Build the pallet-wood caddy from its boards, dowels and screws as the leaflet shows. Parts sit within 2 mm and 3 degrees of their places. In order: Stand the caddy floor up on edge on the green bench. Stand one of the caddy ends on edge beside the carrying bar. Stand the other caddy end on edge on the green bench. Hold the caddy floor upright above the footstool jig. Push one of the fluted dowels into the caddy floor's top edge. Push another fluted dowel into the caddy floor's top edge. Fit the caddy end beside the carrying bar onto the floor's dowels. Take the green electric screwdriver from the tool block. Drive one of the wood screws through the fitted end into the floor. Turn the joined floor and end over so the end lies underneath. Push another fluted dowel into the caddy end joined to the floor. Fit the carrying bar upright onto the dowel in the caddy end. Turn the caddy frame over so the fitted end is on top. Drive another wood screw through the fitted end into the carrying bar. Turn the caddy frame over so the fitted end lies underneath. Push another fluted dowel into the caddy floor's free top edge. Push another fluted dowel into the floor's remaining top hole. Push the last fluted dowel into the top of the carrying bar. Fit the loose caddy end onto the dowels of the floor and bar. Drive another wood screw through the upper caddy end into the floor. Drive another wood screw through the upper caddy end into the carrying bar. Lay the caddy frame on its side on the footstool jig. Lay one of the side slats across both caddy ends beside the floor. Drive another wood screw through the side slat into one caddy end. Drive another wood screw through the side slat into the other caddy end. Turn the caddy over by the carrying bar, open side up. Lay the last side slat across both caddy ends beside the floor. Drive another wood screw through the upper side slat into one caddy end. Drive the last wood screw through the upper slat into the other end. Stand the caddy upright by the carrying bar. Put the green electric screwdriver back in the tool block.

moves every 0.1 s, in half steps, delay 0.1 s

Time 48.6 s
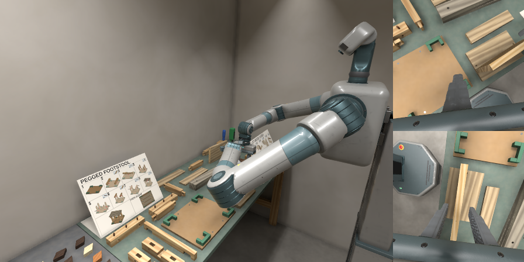C517 R570657555500600499420501559050e637578607 L537661518492594535587489548000e524597412

R503508500
R504520499
R506540501
R506556501501498502500
R504570499
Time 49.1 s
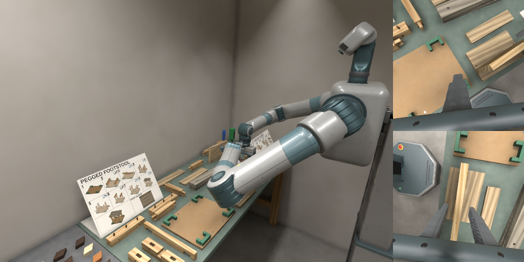C517 R570660555500600499420501560050e637580606 L537661518492594535587489548000e524597412

R503574500
R502564499
R503552500
R503532500
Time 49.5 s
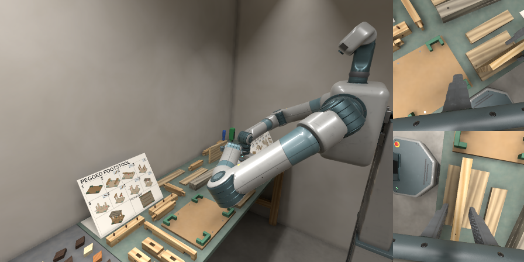C517 R570674555500600500419500559050e638588603 L537661518492594535587489548000e524597412

R503518500
hold
hold
hold
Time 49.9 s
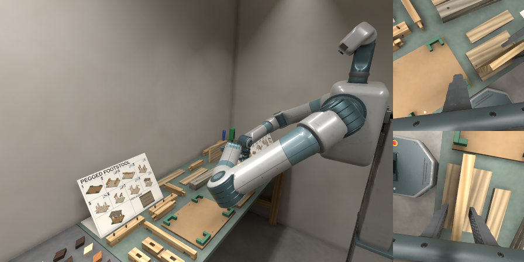C517 R571677555500600500419500559050e638589602 L537661518492594535587489548000e524597412

R502498499500500500460
R502498499500500500460
R502498499500500500468
hold
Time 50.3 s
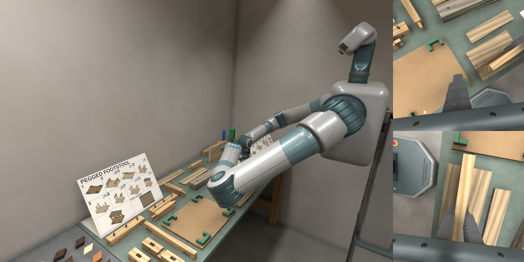C517 R571677555500600500419500559017e638589602 L537661518492594535587489548000e524597412

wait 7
R503498500
hold
R504498502
hold
hold
hold
R502492499
R502484499
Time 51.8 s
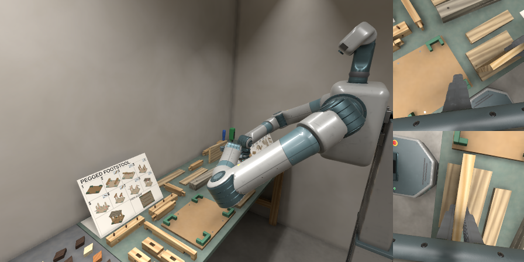C517 R571677555500600500419500559018e638589602 L537661518492594535587489548000e524597412

R502466499
R502450499e491470512
R500430503
R496420508
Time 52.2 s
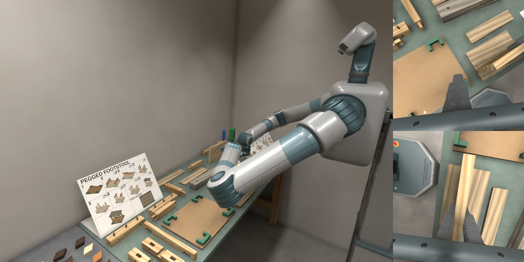C517 R571672555500600500419500559018e638587603 L537661518492594535587489548000e524597412

R488430530500502500500
R478450553
R466474580
R457492599
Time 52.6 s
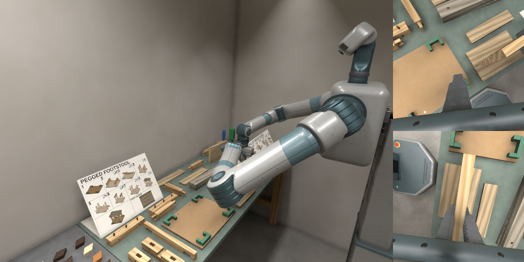C517 R567661563500600500420500559018e638579607 L537661518492594535587489548000e524597412

R452502611
R451506614501502502500
R451508614
R452508611
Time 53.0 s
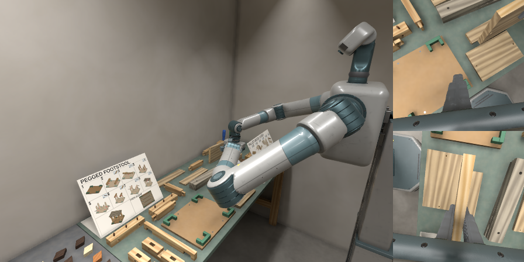C517 R558662582500600499420501560018e637577608 L537661518492594535587489548000e524597412

R450506609e468490484
R454510607501502502500e461492479
R462520588e460500475
R471536568
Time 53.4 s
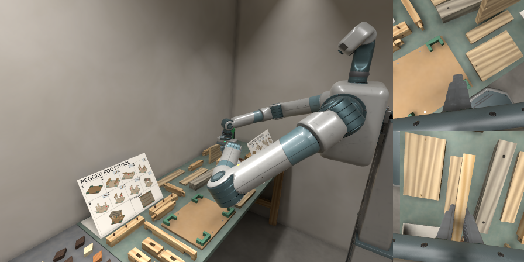C517 R550664599500600499420501560018e634575606 L537661518492594534587489548000e524597412

R484550538
R493560518
R501558502
R503552498
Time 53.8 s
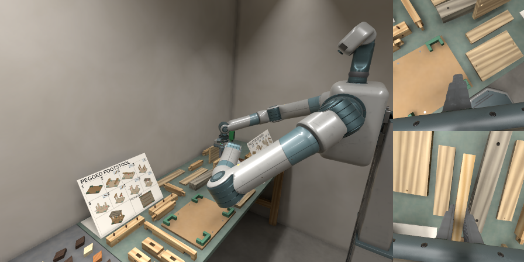C517 R547675606500600499421500561018e628580600 L537661518492594534587489548000e524597412

R503538498
R503528498
R503516500
R502508499
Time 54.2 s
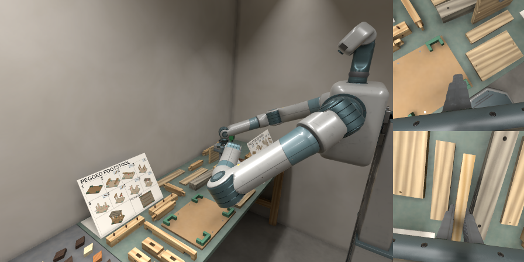C517 R547681606500600500421500561018e627583598 L537661518492594535587489548000e524597412

hold
R503500498
hold
hold
R503500498500500500526 L513506500498500497500
